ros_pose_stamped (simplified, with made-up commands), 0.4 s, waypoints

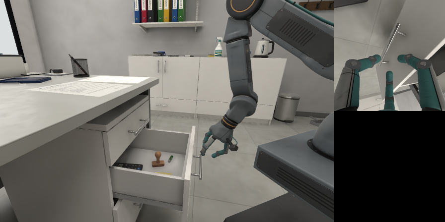R 379 208 146, 31 28 -91, 59 69 41, 45, tips 0 -31 147, 26 15 146, -26 15 146. Camera -91 606 528, 87 -38 -33, -39 -92 1
pose: {position: {x: 0.3789, y: 0.2083, z: 0.1457}, orientation: {x: 0.344, y: 0.914, z: 0.189, w: 0.099}}
gripper: {position: 0.0446}
thumb: {thumb_x: 0.0000, thumb_y: -0.0307, thumb_z: 0.1467}
index: {index_x: 0.0260, index_y: 0.0151, index_z: 0.1463}
middle: {middle_x: -0.0261, middle_y: 0.0152, middle_z: 0.1463}

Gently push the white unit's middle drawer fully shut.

pose: {position: {x: 0.3877, y: 0.2223, z: 0.0796}, orientation: {x: 0.294, y: 0.897, z: 0.313, w: 0.102}}
gripper: {position: 0.0448}
thumb: {thumb_x: 0.0000, thumb_y: -0.0309, thumb_z: 0.1468}
index: {index_x: 0.0264, index_y: 0.0151, index_z: 0.1464}
middle: {middle_x: -0.0263, middle_y: 0.0154, middle_z: 0.1464}
